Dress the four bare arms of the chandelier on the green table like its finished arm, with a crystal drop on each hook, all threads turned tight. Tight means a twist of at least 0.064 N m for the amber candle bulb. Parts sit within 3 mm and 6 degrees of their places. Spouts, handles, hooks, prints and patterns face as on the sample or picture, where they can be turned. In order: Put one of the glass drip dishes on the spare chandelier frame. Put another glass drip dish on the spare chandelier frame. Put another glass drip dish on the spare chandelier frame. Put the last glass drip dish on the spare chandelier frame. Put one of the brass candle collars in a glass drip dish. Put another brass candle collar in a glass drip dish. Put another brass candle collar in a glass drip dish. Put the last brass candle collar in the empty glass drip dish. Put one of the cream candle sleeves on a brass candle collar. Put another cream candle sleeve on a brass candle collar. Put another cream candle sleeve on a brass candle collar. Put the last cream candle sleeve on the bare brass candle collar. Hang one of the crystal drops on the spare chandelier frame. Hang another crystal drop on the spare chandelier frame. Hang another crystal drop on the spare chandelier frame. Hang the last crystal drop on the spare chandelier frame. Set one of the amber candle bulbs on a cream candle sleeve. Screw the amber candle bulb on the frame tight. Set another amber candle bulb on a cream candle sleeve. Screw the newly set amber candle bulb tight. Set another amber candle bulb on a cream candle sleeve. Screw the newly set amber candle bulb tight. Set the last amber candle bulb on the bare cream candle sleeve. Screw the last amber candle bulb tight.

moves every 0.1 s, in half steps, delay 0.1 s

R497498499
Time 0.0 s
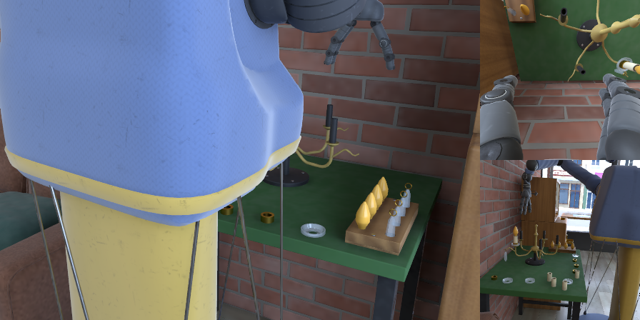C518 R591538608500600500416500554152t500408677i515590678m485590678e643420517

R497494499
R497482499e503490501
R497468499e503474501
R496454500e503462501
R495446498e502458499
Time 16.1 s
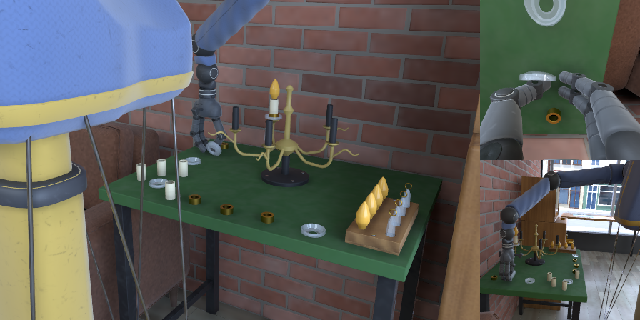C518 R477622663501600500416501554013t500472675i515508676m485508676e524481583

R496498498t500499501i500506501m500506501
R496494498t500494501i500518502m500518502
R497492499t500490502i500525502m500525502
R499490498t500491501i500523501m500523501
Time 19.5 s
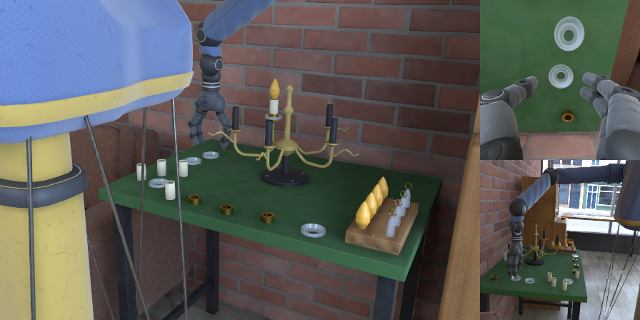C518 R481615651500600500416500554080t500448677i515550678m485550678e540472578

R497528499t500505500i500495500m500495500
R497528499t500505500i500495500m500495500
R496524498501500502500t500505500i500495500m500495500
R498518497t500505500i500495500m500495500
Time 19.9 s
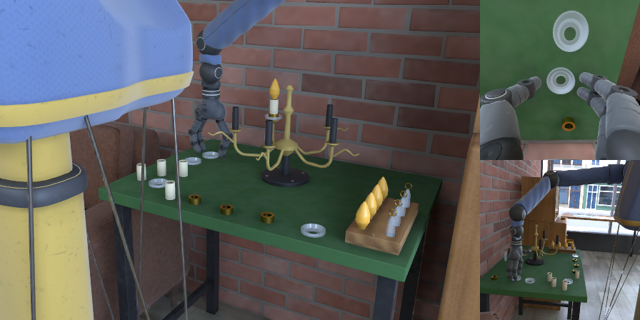C518 R481621651500600500416500554068t500454677i515544678m485544678e538477578

R499510498t500505500i500495500m500495500e494506501
R497504499t500505500i500495500m500495500
Rt500506500i500494500m500494500
Rt500506500i500494500m500494500
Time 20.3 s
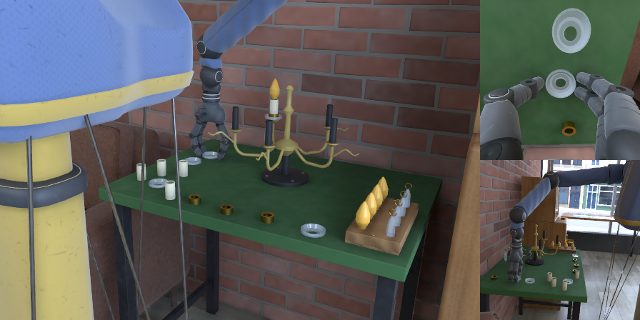C518 R481623650499600500416499554058t500459677i515539678m485539678e538479578

R500500500t500506500i500494500m500494500
Rt500501500i500494500m500499500
Ri500499499
Rt500504499i500498499m500496499
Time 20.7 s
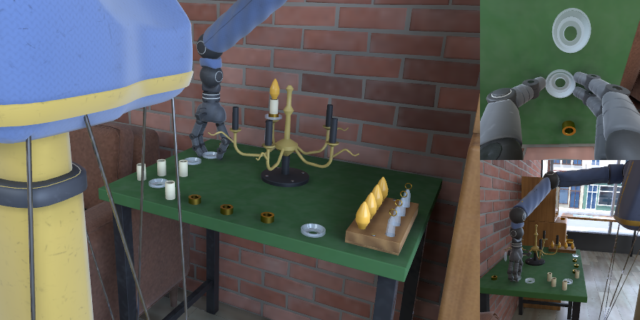C518 R481623650499600500416499554050t500462677i515534679m485536679e538479578

Rt500508498i500496499m500494499
Rt500510497i500493498m500492498
hold
R499498498t500509498
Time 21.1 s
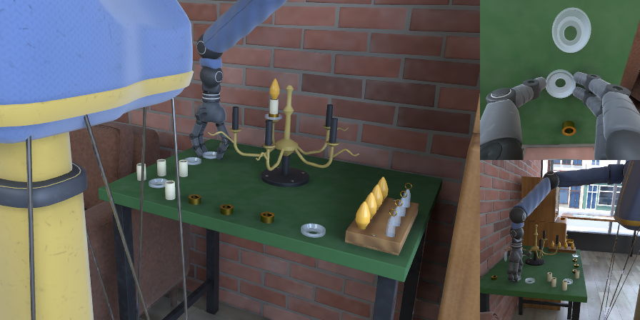C518 R481623651499600500416499554049t500464676i515533678m485536678e538479578

R499486498i500494499
R501472497
R511448491
R524430482
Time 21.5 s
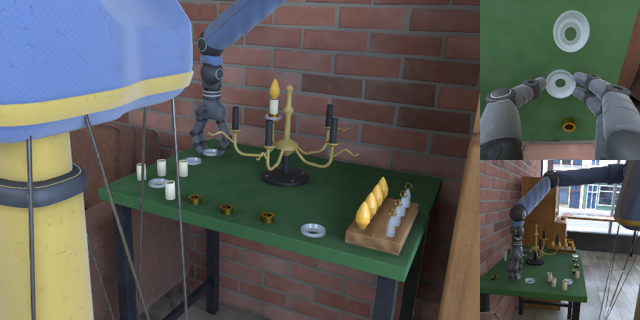C518 R481620650499600500416499554049t500464676i515533678m485536678e539477577

R541418470
R553414463e563434473
R560414459
R560414459
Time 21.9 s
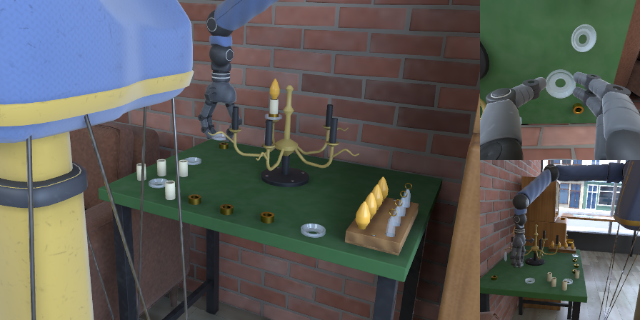C518 R491603644500600501416499554049t500464676i515533678m485536678e551465573

R559416458497500499500
R560414459e557438459
R561416458e555440455
R562418460e557442450
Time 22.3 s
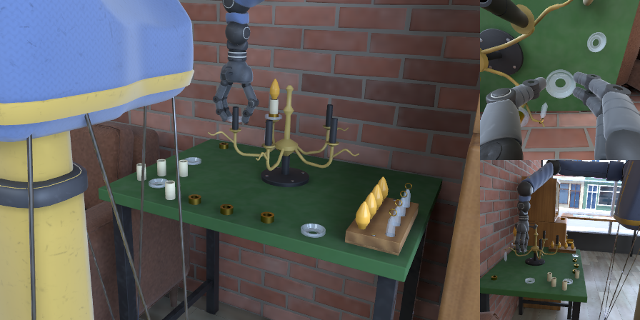C518 R504585635500600501416499554049t500464676i515533678m485536678e566451563

R568422462e555446446
R573420466e552448445
R576426468e552450441
R579430474e547452441
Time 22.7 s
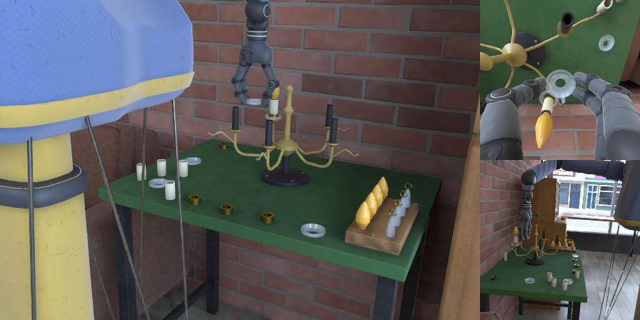C518 R519569627500600501416499554049t500464676i515533678m485536678e578438551

R587438479e544462443
R591444483e540468445
R597452489e537474447
R598460495e531478453
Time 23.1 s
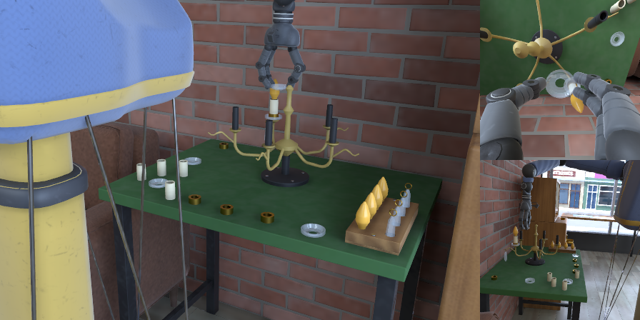C518 R538557623499600500416499554049t500464676i515533678m485536678e588429538

R602470502e523486464
R604478505e521490468
R603486508
R599492508
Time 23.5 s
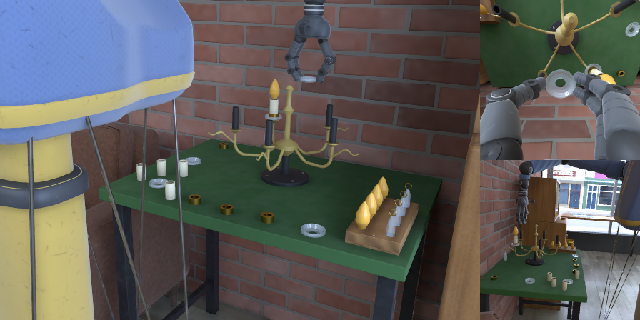C518 R560551624499600500416499554049t500464676i515533678m485536678e594425529

R584506506
R564520503
R535536501
R512546500e500528512
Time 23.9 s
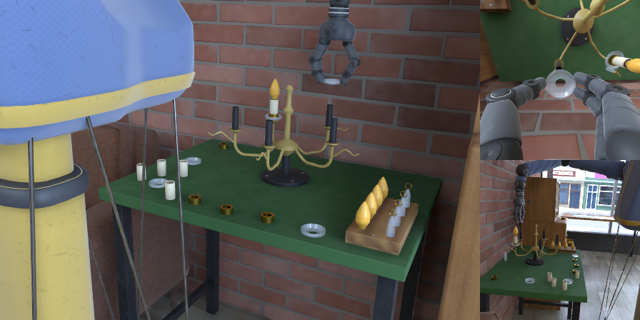C518 R577554625499600500416499554049t500464676i515533678m485536678e597427525

R500538500
R498520501
R497508499
R496502498
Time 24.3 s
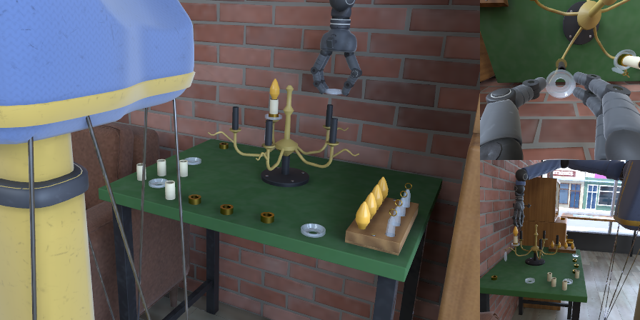C518 R578561625500600500416500554049t500464676i515533678m485536678e597431527

hold
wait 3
R496496500
R494496501
hold
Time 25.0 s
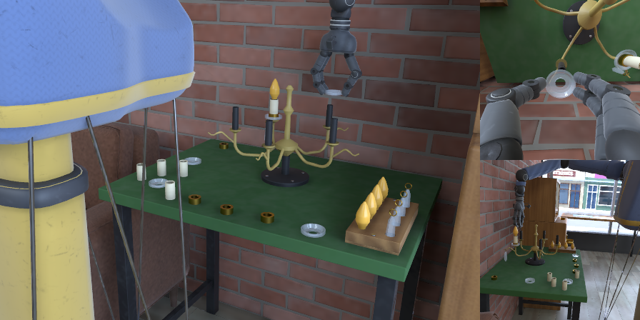C518 R578562625500600500416500554049t500464676i515533678m485536678e597431527

hold
hold
R493502492
R490508487
R486516483
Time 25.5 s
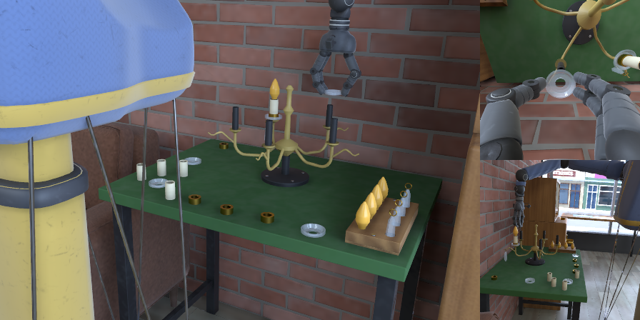C518 R578562625500600500416500554049t500464676i515533678m485536678e597431527

R484522484
R489524488
R494520494
R496516498
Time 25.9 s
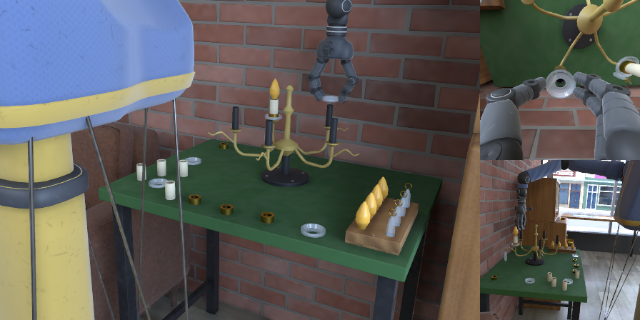C518 R576567622500600500416500554049t500464676i515533678m485536678e599434526

R497518499
R497528499
R497540499
R496546500e496532514
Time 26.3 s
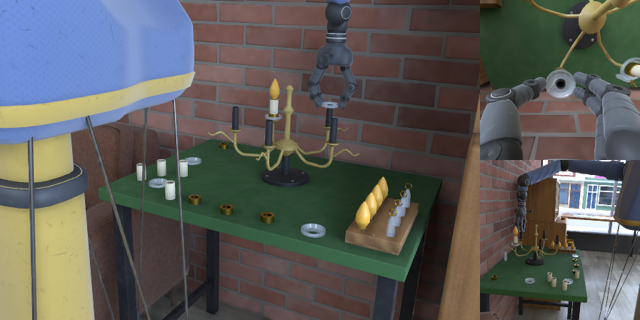C518 R576572622500600500416500554049t500464676i515533678m485536678e599438527

R497548499e494530515
R497542499
R496532498
R496520498
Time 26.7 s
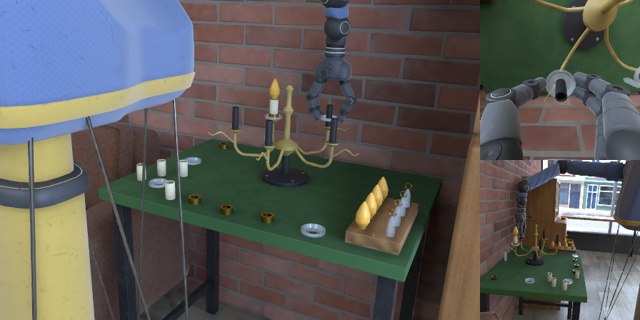C518 R576582622500600500416500554049t500464676i515533678m485536678e598443529

R499510498
R497502499
hold
hold
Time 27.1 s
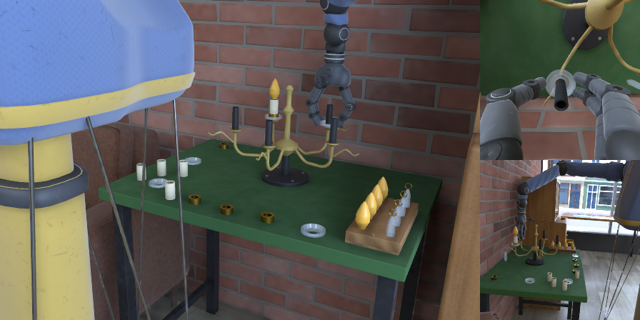C518 R575586622500600500416500554049t500464676i515533678m485536678e598446529

hold
Rt500504499i500497499m500496499
R497494499t500500501i500499500m500499500
R497484499t500498500i500502500m500502500
R497470499t500498500i500503500m500503500
R497442499t500497499i500504500m500504500
R497416499t500493500i500509500m500508500e500454491
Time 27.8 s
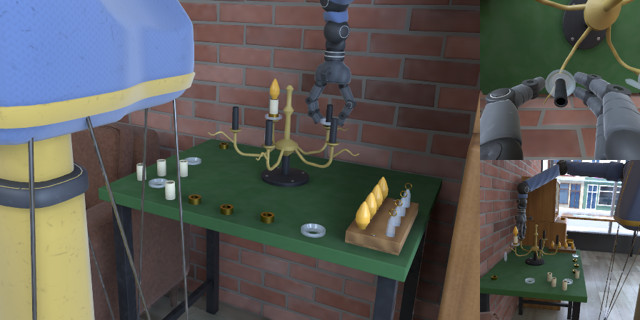C518 R576583622500600500416500554053t500461677i515535678m485538678e598444529

R497396499t500485500i500516500m500514500e498438488
R496388500
R489390501
R480400502t500497500i500504500
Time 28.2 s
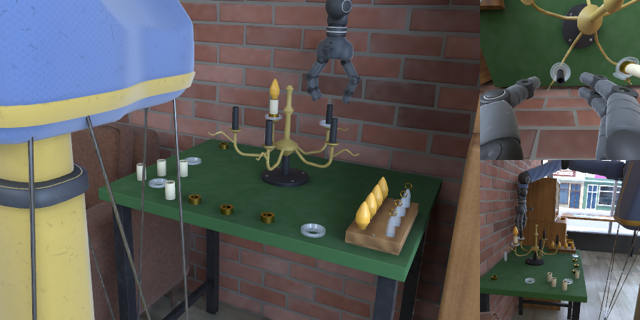C518 R575563622500600501416500554078t500449677i515549678m485549678e599432525

R458422503e485460506
R432446506e479470519
R407470511e473486534
R391490511e468500545
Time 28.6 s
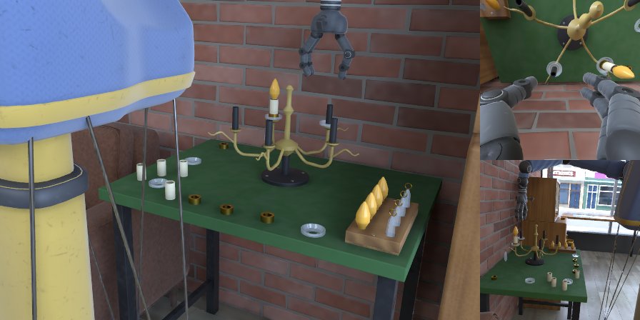C518 R568547622500600500416500554084t500446677i515552678m485552678e596422524

R387504511e467510551
R387512511e467516551
R388522508e464522555
R389532507e464528555
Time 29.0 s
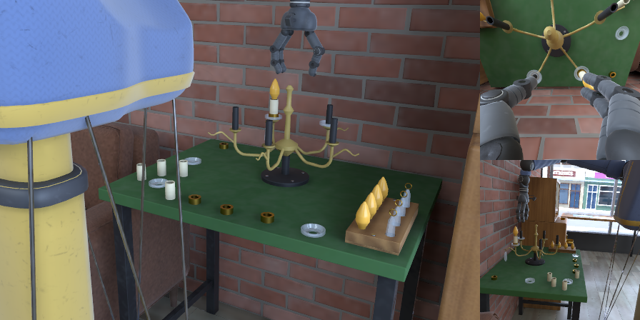C518 R545547625500600500416500554084t500446677i515552678m485552678e589422534

R393540510e463534556
R398548510e459542558
R401554508e458546556
R403560507e459548553
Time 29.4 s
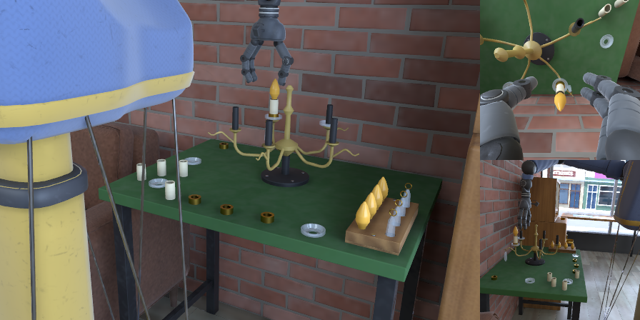C518 R523556627500600500416500554084t500446677i515552678m485552678e581428546

R407564507
R413568508
R414572507
R416576506
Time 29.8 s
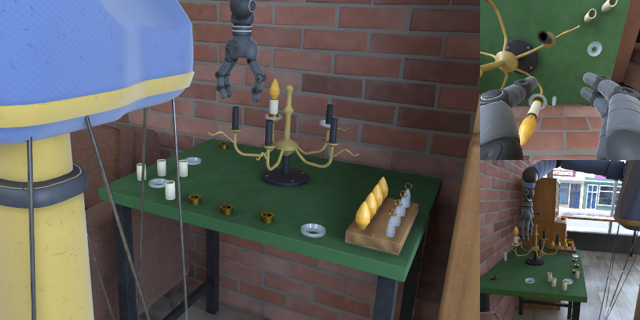C518 R503570629500600500416500554084t500446677i515552678m485552678e571438558

R419578507e446562547
R421580506e441560545
R421580506
R422580505
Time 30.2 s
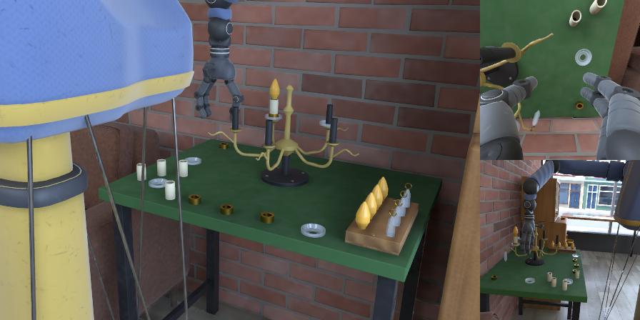C518 R487587631500600499416500554084t500446677i515552678m485552678e559451568

R428576506
R434572505
R446564505e449554524
R460552502e460540518
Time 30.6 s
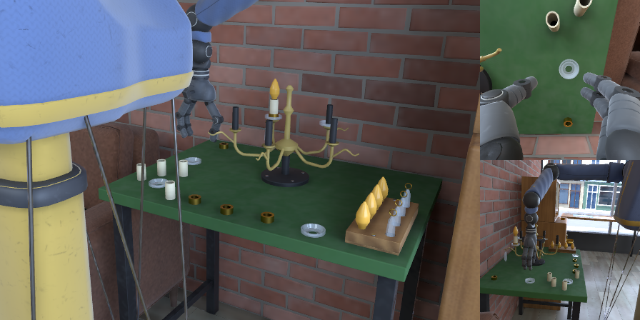C518 R472604632500600499416500554084t500446677i515552678m485552678e547465575

R478536498
R493520499
R500508500
R499502498
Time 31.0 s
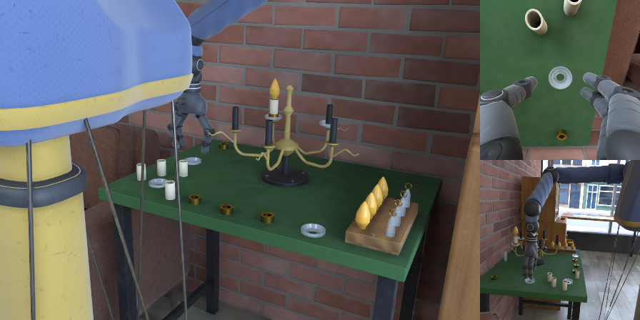C518 R466613633500600500416500554084t500446677i515552678m485552678e541471577

hold
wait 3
R499498498
hold
hold
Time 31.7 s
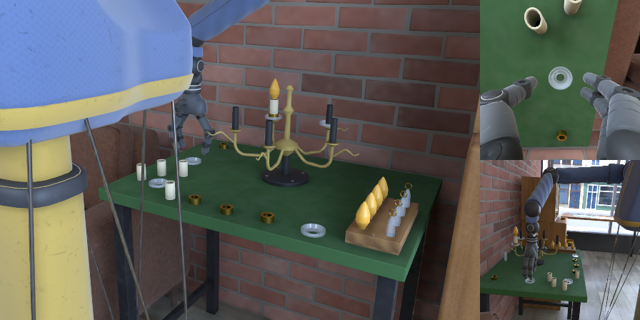C518 R466613632500600500416500554084t500446677i515552678m485552678e541472577

hold
R500510500t500505500i500495500m500495500
R501524502
R501530502t500505500i500495500m500495500
R500530504t500505500i500495500m500495500
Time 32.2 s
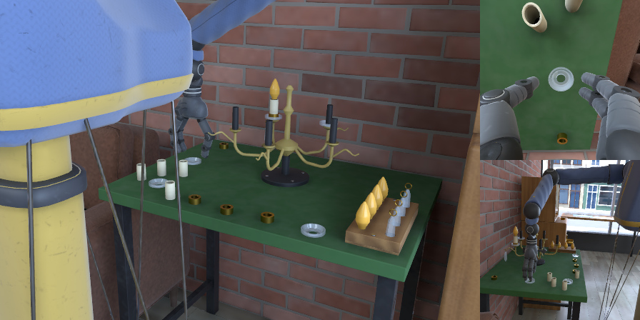C518 R467617633500600500416500554076t500450677i515548678m485548678e541474577

R500526504t500505500i500495500m500495500
R498524501t500505500i500495500m500495500
R497518499t500505500i500495500m500495500
R497512499t500505500i500495500m500495500
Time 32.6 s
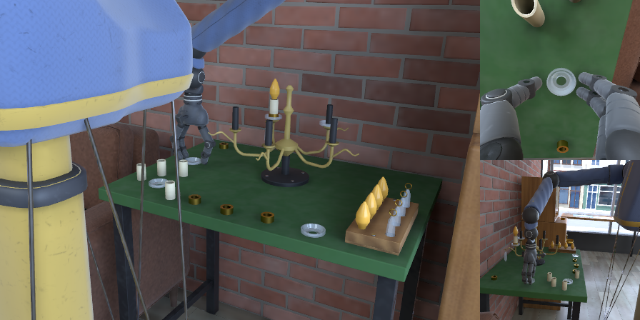C518 R467623633500600500416500554065t500455677i515543678m485543678e540478577

Rt500505500i500495500m500495500
R499500498t500505500i500495500m500495500
Rt500505500i500495500m500495500
Rt500505500i500495500m500495500
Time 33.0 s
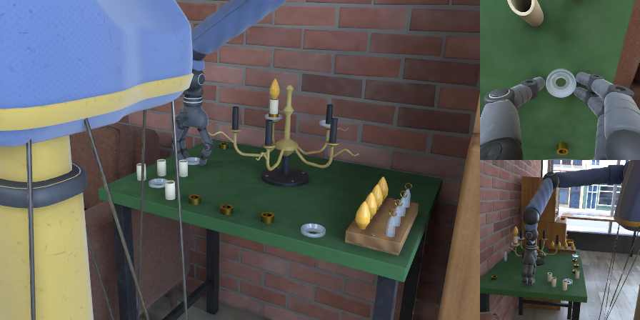C518 R467623634500600500416500554055t500461677i515538678m485538678e540480577

Rt500505500i500495500m500495500
Rt500502500i500499500m500499500
Rt500505498i500497499m500497499
Rt500508498i500495499m500495499
Rt500509498i500494499m500494499
Ri500494499
R499498498i500493499m500494499
R499488498e495488503
